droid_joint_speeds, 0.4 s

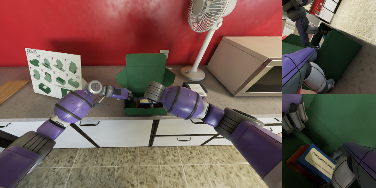R joints 69 27 -69 105 21 -90 62, 507 -67 923, 0 -14 -99, 100 0 0, 53, tips 15 11 124, 21 78 125, 4 79 125, -12 79 121. L joints 51 33 -35 88 80 -59 -82, 541 94 916, 46 -17 -87, 8 98 -15, 5, tips 16 -39 121, 20 -58 124, 4 -59 123, -12 -59 122. Torso joints 492. Base. Head 0 46. Camera 133 0 1385, 69 0 -72, 0 -100 0

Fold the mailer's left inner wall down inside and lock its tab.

[0.00, 0.00, 0.00, 0.00, 0.00, 0.00, 0.00, 0.60, 0.000, 0.000, 0.000, 0.000, 0.000, 0.000, 0.000, 0.000, 0.000, 0.000, 0.000, 0.000, 0.00, 0.01, 0.01, -0.02, 0.02, -0.01, -0.02, 1.00, 0.002, -0.017, -0.005, 0.000, 0.012, -0.002, 0.001, 0.013, -0.003, 0.000, 0.007, -0.005, 0.000, 0.000, 0.000, 0.000, 0.00, 0.00]
